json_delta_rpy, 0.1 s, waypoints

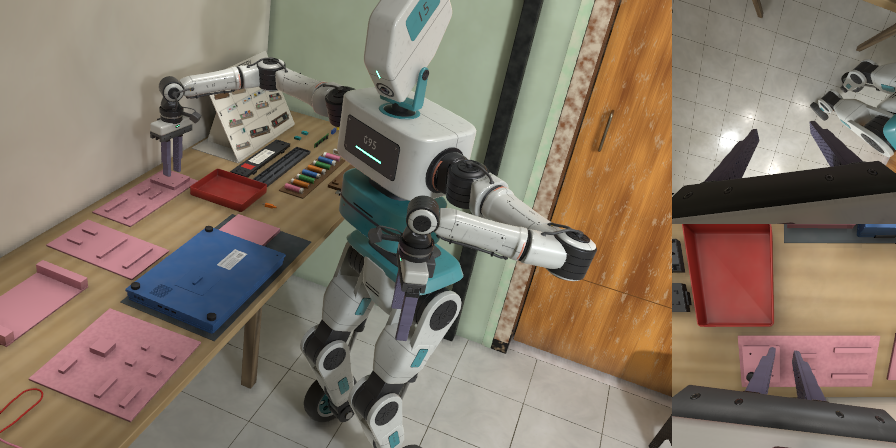R 383 -619 81, 0 1 -100, 93 37 0, 32. L 304 355 175, 0 -1 -100, -57 -82 1, 94. Base. Camera 1185 1168 1094, -55 -66 -51, -81 58 12

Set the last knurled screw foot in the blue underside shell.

{"right": {"position": {"x": -26.3, "y": -87.7, "z": -6.8}, "rotation": {"roll": -0.5, "pitch": 0.2, "yaw": 2.6}, "grip": 0.26}, "left": {"position": {"x": 0.4, "y": -0.2, "z": -0.1}, "rotation": {"roll": 0.1, "pitch": 0.2, "yaw": -0.1}}, "base": {"forward": 0.0, "left": 0.1, "turn_left": 0.0}}
